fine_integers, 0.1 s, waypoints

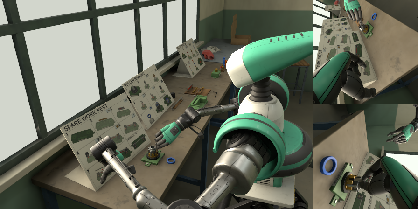R 457 -46 76, 73 5 -68, -1 100 7, 0, tips 15 38 125, 16 56 126, 7 44 69, -10 41 61, -22 40 55. L 496 283 147, 42 6 -91, -2 100 6, 39, tips 15 -10 125, 15 -83 126, 6 -44 74, -10 -40 66, -22 -39 59. Base. Camera -14 896 782, 40 -81 -42, -90 -43 -3
45673,-4573,7581,191,23188,818,0,1510,3824,12499,1598,5595,12589,667,4355,6856,-1031,4144,6076,-2177,4021,5529,49592,28268,14694,-82,27106,905,3870,1510,-980,12466,1497,-8333,12562,612,-4367,7409,-1003,-4018,6622,-2157,-3946,5944,0,0,0

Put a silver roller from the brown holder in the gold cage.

45609,-4627,7347,189,23192,818,0,1550,4443,12307,1694,5009,12396,662,4353,6904,-1045,4160,6055,-2099,3971,5541,49620,28207,14761,-81,27106,905,3940,1507,-988,12467,1501,-8404,12556,613,-4368,7419,-1011,-3974,6551,-2097,-3958,5881,22,-32,-3
